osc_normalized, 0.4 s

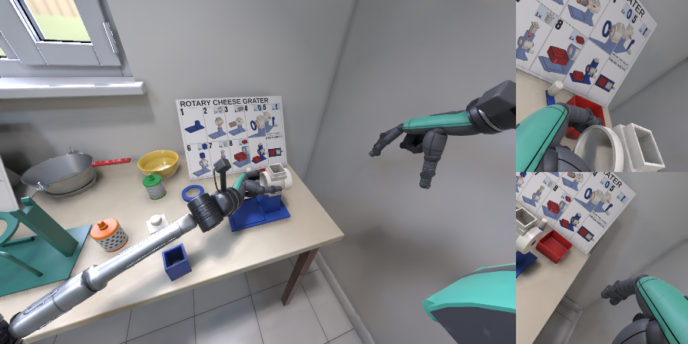R 341 -434 261, 0 0 -100, 100 0 0, 96, tips 15 -12 123, 23 106 124, 6 106 125, -10 40 66, -22 39 60. L 502 -217 121, -7 -98 -21, -98 2 21, 59, tips 19 -10 125, 25 -86 125, 8 -83 125, -10 -43 56, -22 -42 51. Base. Camera 157 -30 471, 73 -30 -62, -34 -94 6

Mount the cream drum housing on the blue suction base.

[0.000, 0.000, 0.000, 0.000, 0.000, 0.000, -1.00, 0.000, 0.000, 0.000, 0.000, 0.000, 0.000, 0.000, 0.000, 0.000, 0.000, 0.000, 0.000, 0.000, 0.000, 0.000, 0.000, 0.003, 0.014, 0.005, 0.028, -0.004, 0.08, -0.010, 0.001, 0.000, 0.000, 0.000, 0.000, 0.000, 0.000, 0.000, 0.000, 0.000, 0.000, 0.000, 0.000, 0.000, 0.000, 0.000, 0.000]
